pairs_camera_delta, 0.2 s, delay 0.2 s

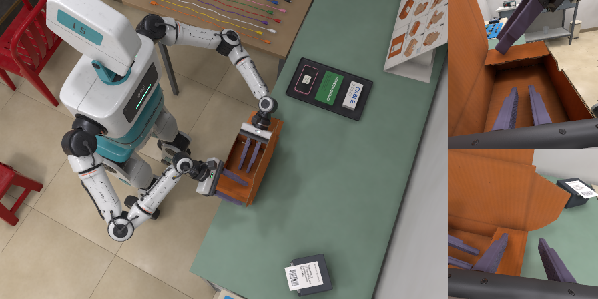R 60 157 1527, 77 44 46, -31 89 -34, 65. L 79 72 1635, -34 93 14, -91 -36 20, 23. Base. Camera 2422, -4 -38 -93

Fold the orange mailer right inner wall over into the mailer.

R: position x=+15 y=+28 z=+38 rotation rx=-0.3 ry=+3.4 rz=+6.1 | L: position x=-4 y=+4 z=+11 rotation rx=-1.3 ry=-1.1 rz=+1.2 grip=+1 | base forward=+0 left=+0 turn_left=+0.0
